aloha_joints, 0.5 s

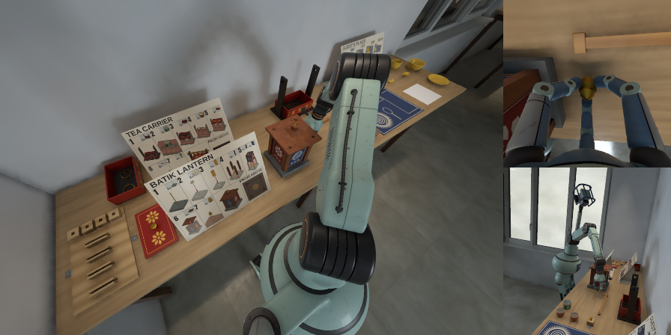R joints 47 54 79 15 44 66, 422 -416 851, 9 9 -99, -55 -83 -12, 22, tips 0 -18 146, 18 10 147, -17 9 147. Torso joints 311. Base. Head -32 57. Camera 28 173 1550, 46 -29 -84, -53 -85 0
[0.812, 0.950, 1.381, 0.270, 0.771, 1.152, 0.16, 0.000, -0.018, 0.146, 0.018, 0.010, 0.147, -0.017, 0.009, 0.147, 0.311, 0.000, 0.000, 0.000, -0.559, 1.000]

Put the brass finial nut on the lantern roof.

[0.819, 0.918, 1.383, 0.262, 0.802, 1.152, 0.05, 0.000, -0.010, 0.143, 0.005, 0.003, 0.141, -0.004, 0.003, 0.141, 0.311, 0.000, 0.000, 0.000, -0.557, 0.999]
